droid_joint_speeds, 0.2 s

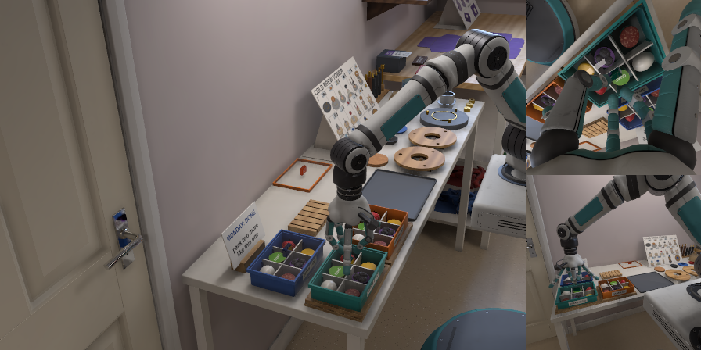R joints -53 31 89 0 59 53, 411 469 128, 0 0 -100, 100 -1 0, 23, tips 0 -19 147, 109 -35 133, 12 16 147, -11 15 146, -109 -35 133. Torso joints 584. Base. Camera -2 1631 988, 43 -77 -47, -89 -46 -6

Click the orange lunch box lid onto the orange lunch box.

[0.06, -0.03, 0.05, 0.00, -0.02, -0.06, 0.86, 0.000, 0.000, 0.000, 0.000, 0.000, 0.000, 0.000, 0.000, 0.000, 0.000, 0.000, 0.000, 0.000, 0.000, 0.000, 0.000, 0.000, 0.000, 0.00]
